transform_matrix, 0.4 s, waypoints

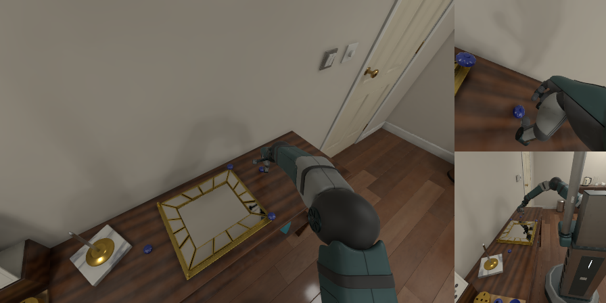R 432 621 844, 0 -1 -100, 53 85 -1, 26, tips 16 18 107, 17 75 108, 6 44 74. Base. Head 57 46. Camera -16 242 1514, 38 59 -72, 84 -54 0
matrix: -0.848 0.529 -0.003 0.432 0.529 0.848 -0.009 0.621 -0.002 -0.009 -1.000 0.844; gripper: 0.026; thumb: 0.016 0.018 0.107; index: 0.017 0.075 0.108; middle: 0.006 0.044 0.074
base: 0.000 0.000 0.000
head: 1.000 0.798

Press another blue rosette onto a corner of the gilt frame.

matrix: -0.849 0.529 0.002 0.436 0.529 0.849 0.002 0.628 -0.001 0.003 -1.000 0.823; index: 0.016 0.074 0.108; middle: 0.006 0.043 0.073
head: 0.999 0.798
